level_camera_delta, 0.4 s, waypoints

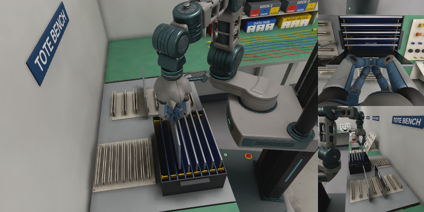R 11 523 486, 0 100 0, -62 0 -78, 9, tips 0 -13 155, 13 0 156, 0 15 156, -15 0 156. Base. Camera 795, -5 70 71, 100 7 0

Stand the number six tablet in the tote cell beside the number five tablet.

R502510500499500499491t500515491i472501481m500471480r528501481 B500500500
